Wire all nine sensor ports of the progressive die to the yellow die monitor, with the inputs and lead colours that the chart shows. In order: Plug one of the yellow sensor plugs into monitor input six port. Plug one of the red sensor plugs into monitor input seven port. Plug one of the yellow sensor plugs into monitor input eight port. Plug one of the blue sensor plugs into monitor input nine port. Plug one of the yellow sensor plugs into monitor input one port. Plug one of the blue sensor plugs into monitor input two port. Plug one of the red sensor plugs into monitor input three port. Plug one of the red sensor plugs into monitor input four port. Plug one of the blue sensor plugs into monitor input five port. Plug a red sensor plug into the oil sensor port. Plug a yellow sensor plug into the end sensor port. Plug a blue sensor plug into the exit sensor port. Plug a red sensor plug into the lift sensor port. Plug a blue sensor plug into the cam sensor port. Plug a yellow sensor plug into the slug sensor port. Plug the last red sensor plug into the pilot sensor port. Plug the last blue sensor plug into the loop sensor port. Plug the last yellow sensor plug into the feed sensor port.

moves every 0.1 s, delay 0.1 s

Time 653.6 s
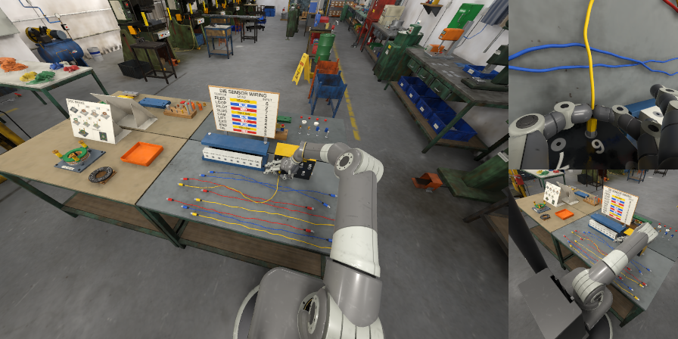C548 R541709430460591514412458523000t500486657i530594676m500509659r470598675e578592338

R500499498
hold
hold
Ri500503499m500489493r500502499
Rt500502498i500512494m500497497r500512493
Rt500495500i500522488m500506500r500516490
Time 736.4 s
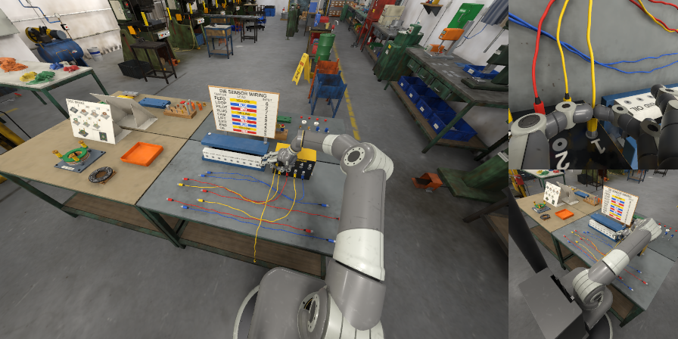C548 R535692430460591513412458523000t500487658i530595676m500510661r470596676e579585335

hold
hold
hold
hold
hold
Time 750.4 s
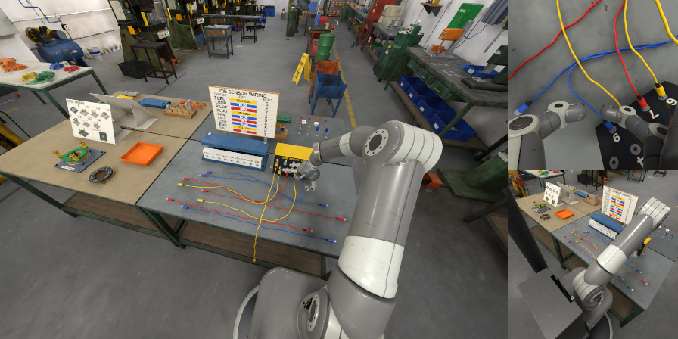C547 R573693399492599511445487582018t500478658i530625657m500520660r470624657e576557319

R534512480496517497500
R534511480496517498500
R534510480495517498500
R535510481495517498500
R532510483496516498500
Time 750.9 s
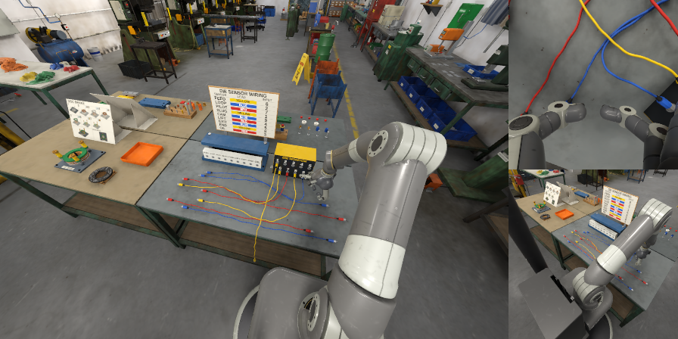C548 R592700387499600504474495597018t500478658i530625657m500520660r470624657e578558319

R528509484497514499500
R521507487497511499500
R515504492498507499500
R508502496499504500500
hold
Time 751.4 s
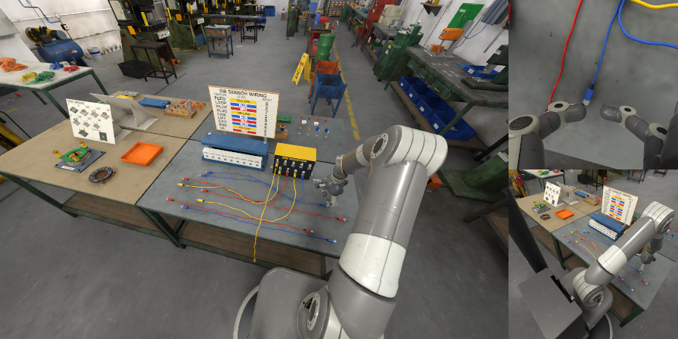C548 R603703381500600500493500600018t500478658i530625657m500520660r470624657e581560319

hold
hold
hold
hold
R498507500
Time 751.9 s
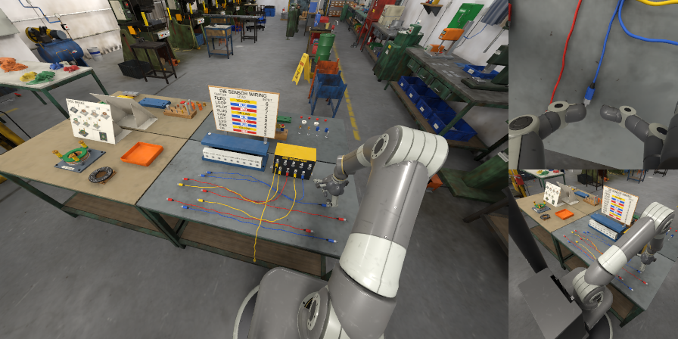C548 R603703381500600500493500600018t500478658i530625657m500520660r470624657e581560319

R494514500
R491523499500501500500
R490528499
R493528499
R496523500
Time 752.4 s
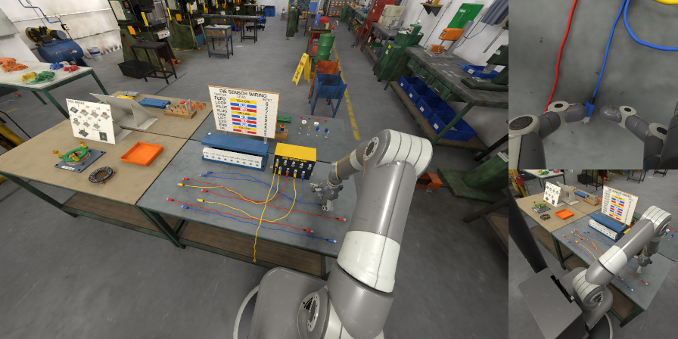C548 R599715381500600500494500600018t500478658i530625657m500520660r470624657e581567325

R499516500
R500509499
R500504500
hold
Rm500500501
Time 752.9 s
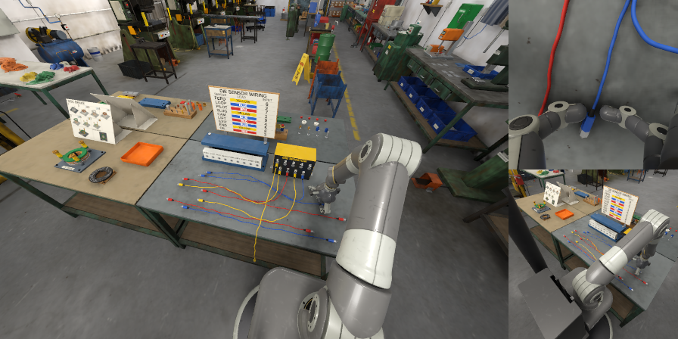C547 R598720381500600500494500600018t500478657i530625657m500519659r470624657e581570327

hold
Rt500504501m500497501
Rm500496501
Rt500504501m500496501
Rt500503500m500495500
Rt500503500m500495500
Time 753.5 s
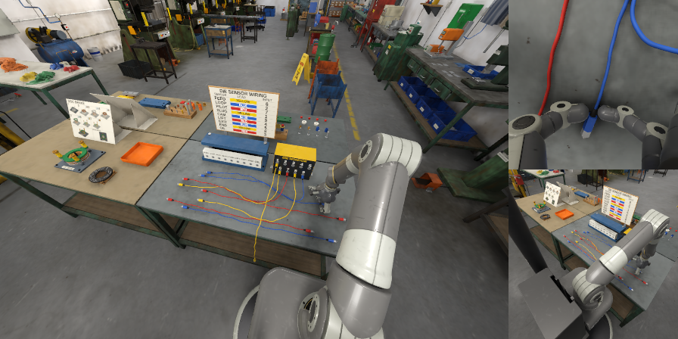C547 R598719381500600500494500600010t500482657i530625657m500516660r470624657e581570327

hold
Rt500503501m500496501
R500502499t500499500m500499500
Rt500502499i500497503m500494497r500495504
Rt500505496i500493506m500489493r500493506
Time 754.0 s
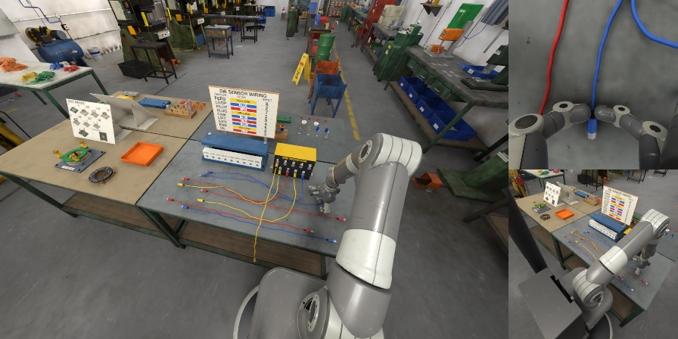C547 R598720381500600500494500600004t500484657i530625657m500511659r470624657e581570327

Rt500507496i500491508m500488493r500492506
R500499500t500508497i500492506m500488494r500492506
R500495499i500491507r500492506
R498488499i500491507m500488494r500492506
R496482501500498500500t500508496i500494504m500487493r500492505
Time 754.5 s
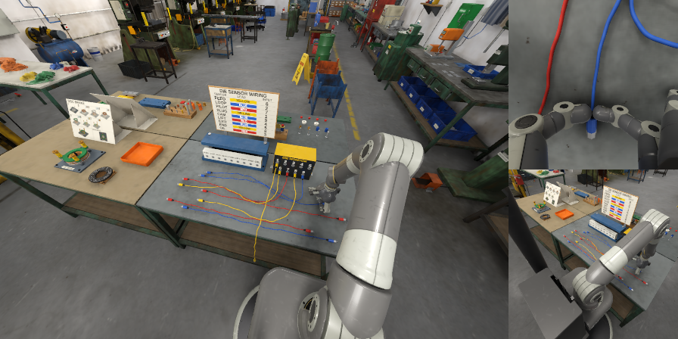C548 R598718381500600501494499600001t500486657i530613667m500509659r470614665e581568325

R491476505501494500500t500505498i500497502m500491496r500492505
R486474508502490500500t500503499m500494498r500492505
R480477512504487500500t500504498i500497502m500493497r500492505
R475482515505485501500t500505498i500498501m500492496r500492504
R473486516505483501500t500507497m500490495r500493504
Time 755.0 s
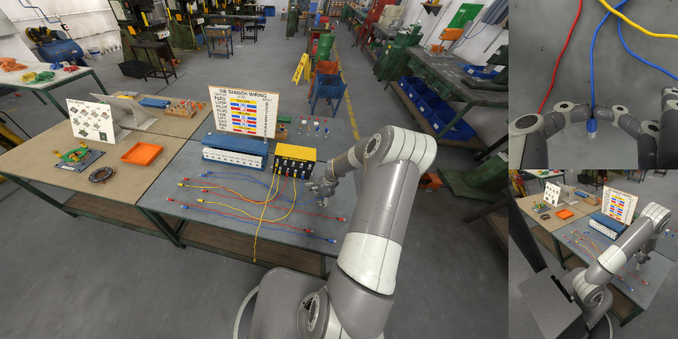C548 R591706386499600506477494597001t500485658i530607671m500510660r470602673e578560320

R474488516506482502500t500507496i500499500m500489493r500494503
R474488517506483503500t500508496i500497501m500487493
R474489516506483503500t500509495i500496502m500486492
R474490516506483503500i500494503
R473490517505483503500i500494503
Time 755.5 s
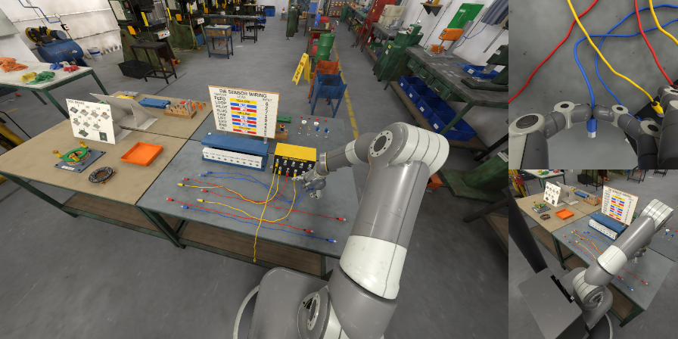C548 R576699395492598516447483583000t500486658i530602673m500509660r470595676e580558318

R474489517505483504500
R474489517505482505500i500496501
R474489516505482505500
R474489517504483505500
R474490517504483505500
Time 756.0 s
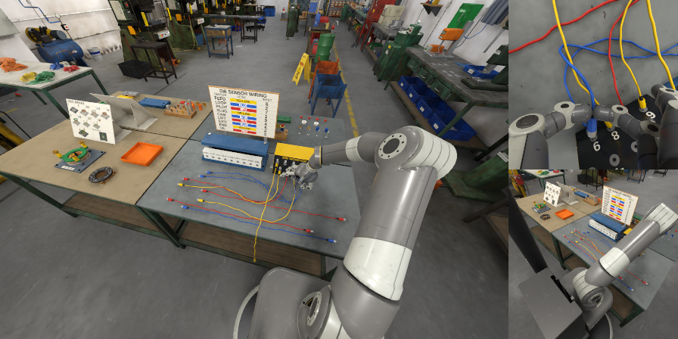C548 R561693405479596519424471558000t500486658i530595676m500509660r470595676e586562318

R474490518504483506500
R475490517503484506500
R477492517503484505500t500506497i500502500m500490495r500502499
R481498517502487505500t500504498i500506498m500494497r500506497
R486505517501490504500t500503499i500510495m500495498r500511494
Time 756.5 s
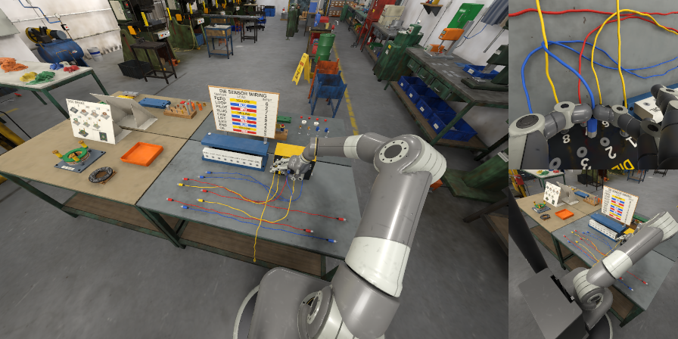C548 R547688414464592516413461530000t500486658i530597675m500509660r470596676e590572323

R493511516501494502500t500504498i500510494m500494497r500512494
R498513513501498502500
R501511509t500505497m500492495r500503498
R501507505501500500500i500498501m500491495r500499500
R500503502i500493504m500493496r500497502
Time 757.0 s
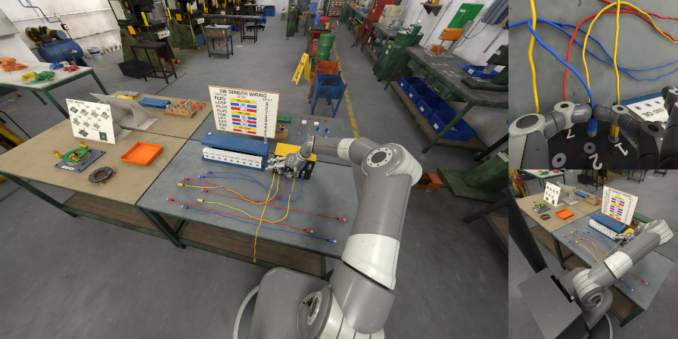C548 R544694421460591514412458523001t500486658i530608669m500510660r470608670e589581328

Rt500504498i500494503m500494497r500495503
R501500500i500498501r500496502
Rr500498501
Ri500498502m500493496r500497501
Ri500495503r500495502
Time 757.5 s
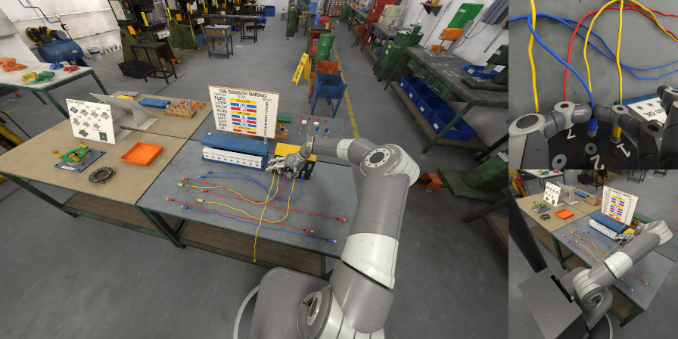C548 R545694422460591514412458523001t500486658i530603672m500510661r470603672e590581328

R501498502
R504495507501501500500i500499500m500494497r500500501
R505495509i500504498r500503499
R504498507500501500500i500506497r500504498
R502500505
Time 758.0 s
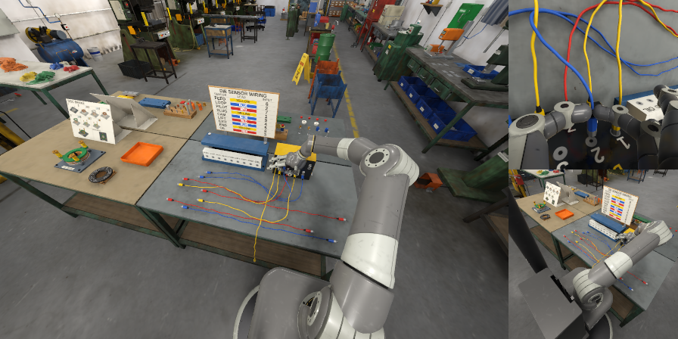C548 R546693424460591515412458523001t500486658i530601673m500510661r470601674e589582329

R502500506i500503498r500503498
R501500506
R501500505
R501499506m500494497
R501498507t500504498i500499501m500493496r500499501
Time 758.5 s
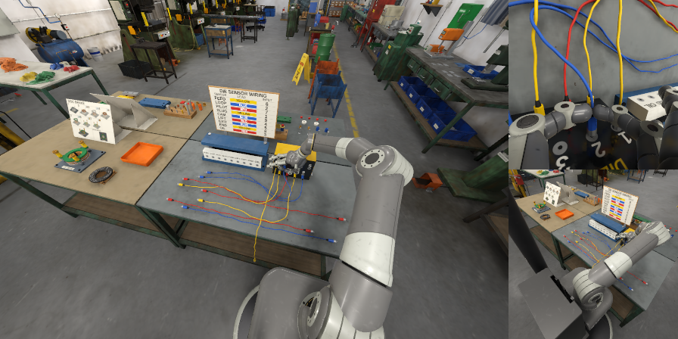C547 R547693427460591515413458524000t500486658i530605671m500509660r470605671e588584331

R502497507t500505497
R503497508m500492495
R503498509t500506497m500491495
Rm500490494
R501500504t500507496m500489494
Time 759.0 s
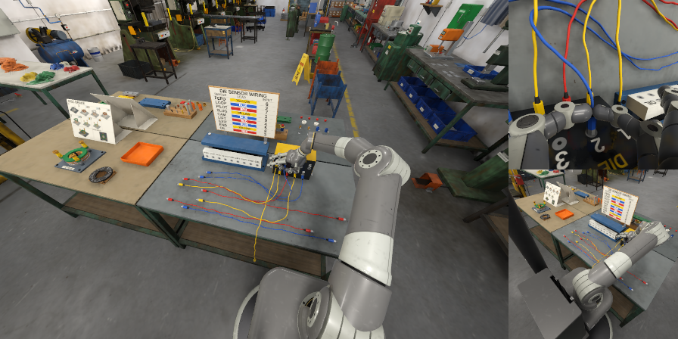C547 R547692429460591515413458524000t500486658i530604672m500509660r470604672e588585331

R501499501i500499501m500489493r500499500
R501499499t500508496i500498501m500488493r500498501
R500499498t500508495i500497502m500487492r500497501
R499499497t500509495i500497501m500486492r500496502
Ri500496502r500495502
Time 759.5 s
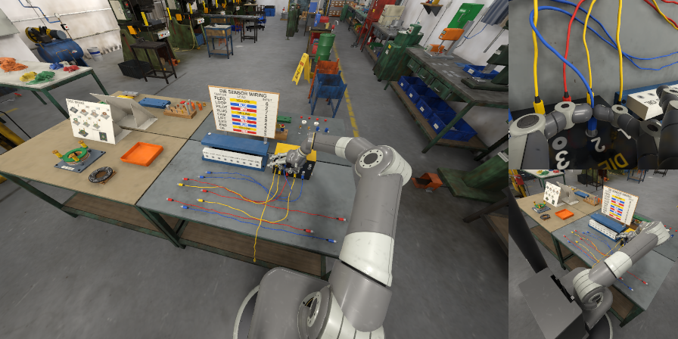C548 R547692428461591515412458524000t500486658i530602673m500509660r470601673e588584330

Rm500485491r500496502
Rt500510495i500496502r500497502
Rr500498501
Rt500508495i500500499m500487492r500501499
Rt500501497i500513493m500496495r500513493
Rt500494499i500521487m500506498r500523486
Rt500492500i500521486m500510500r500520487
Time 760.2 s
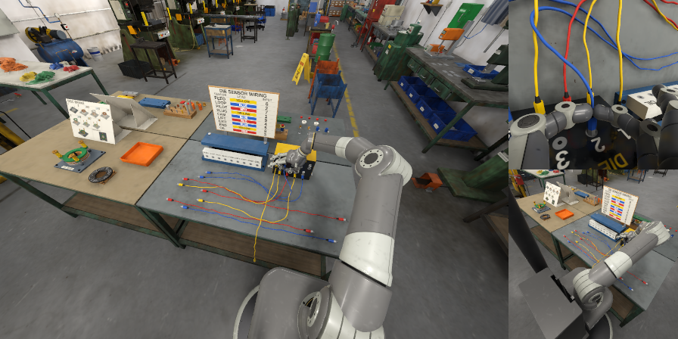C548 R547692427461591515412458524000t500486658i530604672m500509660r470604672e588584330

Rt500492501i500515489m500511501r500515488
Rt500496500i500509493m500506501r500509492
Ri500505496
Rr500503498
R500499499r500501500
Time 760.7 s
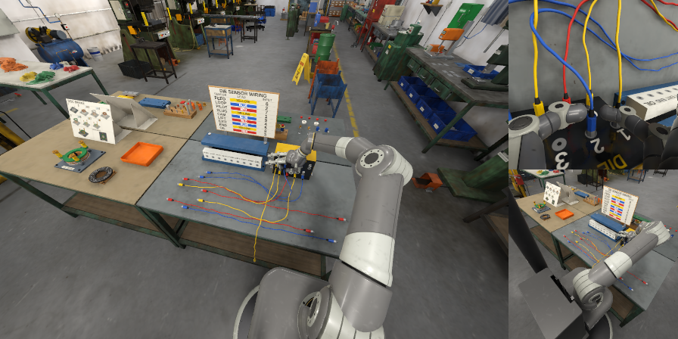C548 R547692427460591515412458524017t500479657i530624658m500519660r470624657e588584330

R500497497
R499492494499500499500
R497487490498499497500
R497484485497500495500
R498483478496502493500
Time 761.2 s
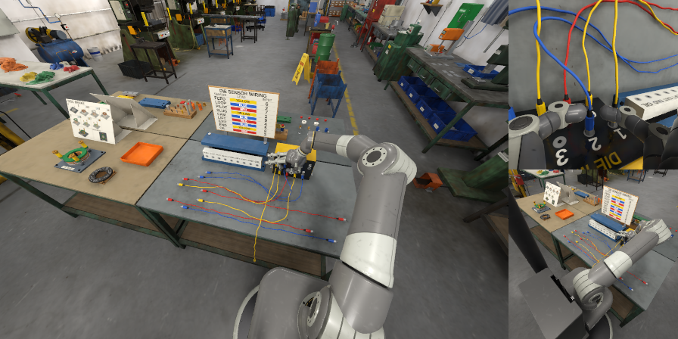C548 R546688424463592514411461524018t500478657i530624657m500519660r470625657e586577328

R501486471495506493500
R506493466495509493500
R510502462495512493500
R513508459496515494500
R514511457497516495500
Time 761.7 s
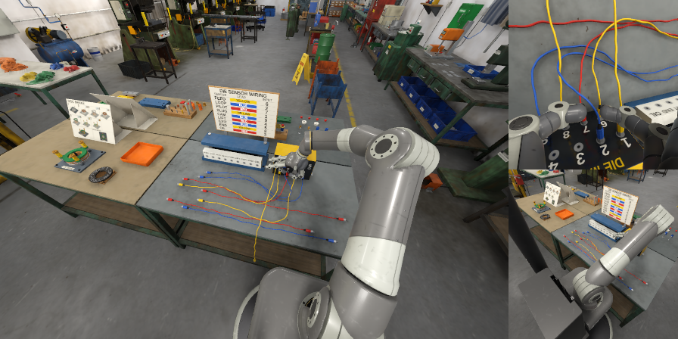C548 R549685406477597511413475541018t500479657i530624657m500519660r470625657e580559318

R515512457497516496500
R515512457496516496500
R515512458496516496500
R514512458496517496500
R515513457496517496500
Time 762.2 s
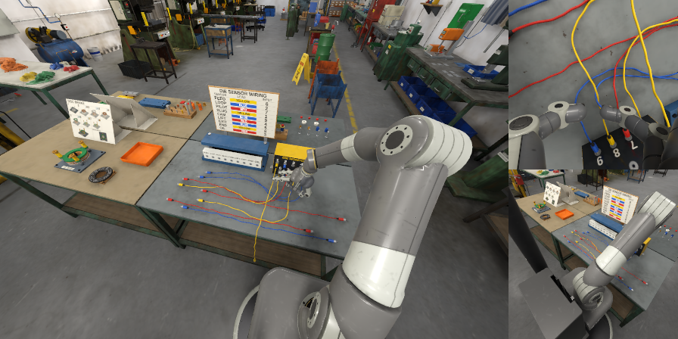C548 R557691382488599511429484568018t500479657i530624657m500519660r470625657e575548310

R515513457495516496500
R515512458495516496500
R515512459495516497500
R514513458495516497500
R514511461496516498500
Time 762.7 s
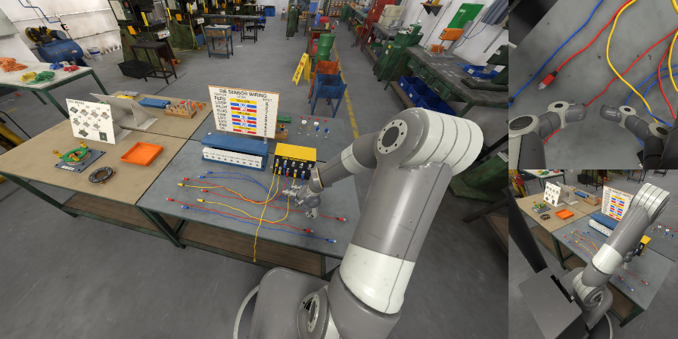C548 R566699359497600505454494588018t500479657i530624657m500519660r470625657e569543307

R512509467496513498500
R510508474496510498500
R506505483497507499500
R503503491
hold
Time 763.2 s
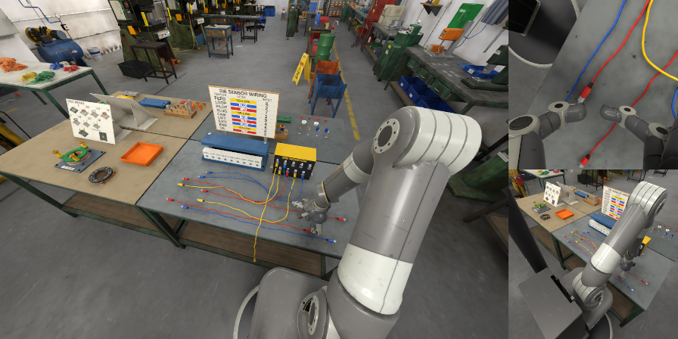C548 R571703344500600500472500596018t500479657i530624657m500519660r470625657e568542306

R500500499
hold
hold
R498506499t500498500m500502500
R495514499
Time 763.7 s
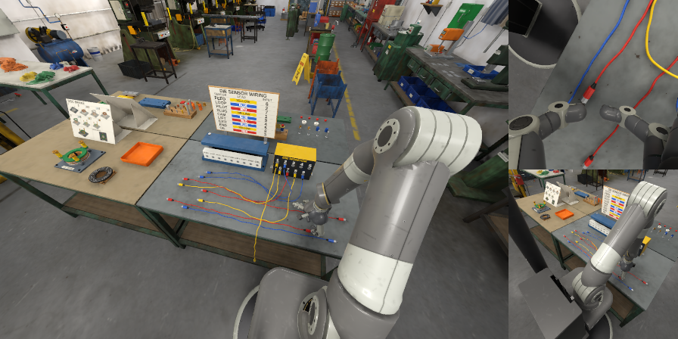C547 R571703344500600500472500596018t500478657i530624657m500519660r470625657e567543308

R492523498
R491529498
R493528498
R496522499
R498515499
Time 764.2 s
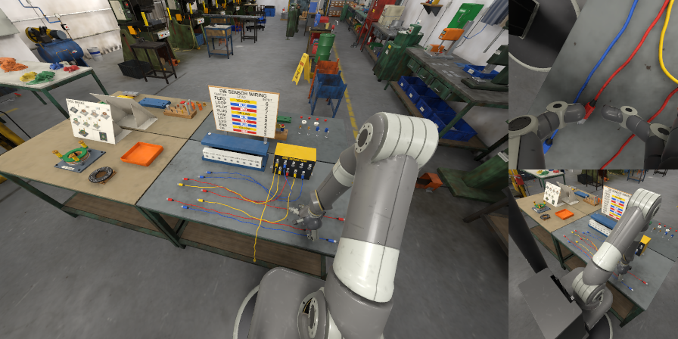C548 R567716343500600499472501596021t500477657i530624657m500521660r470625657e565553319

R500509499
R501504500
Rt500499502
R500503501
hold
Rt500503502m500496500
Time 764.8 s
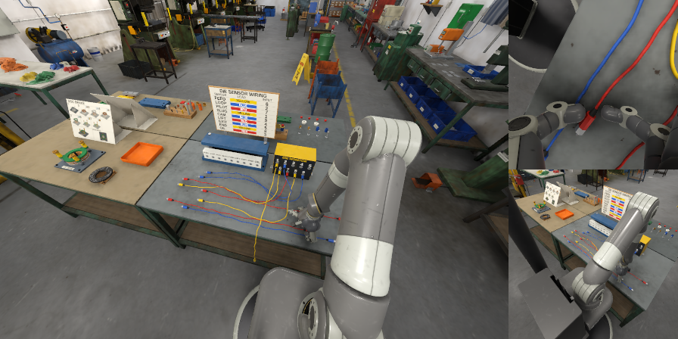C547 R567719343500600499472501596021t500477656i530624657m500521660r470625657e565554321

Rt500504502m500495500
Rt500499501m500495500
Rt500498501m500495500
Rm500495500
Rm500495500
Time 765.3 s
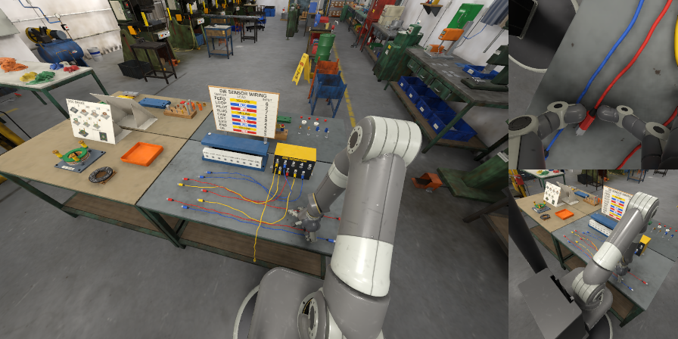C547 R567719343500600499472501596013t500478656i530624657m500514660r470625657e565554320

Rm500495500
Rm500495500
Rt500502501m500498499
Rt500506500i500495504m500493496r500497503
Rt500509498i500493506m500488493r500493506
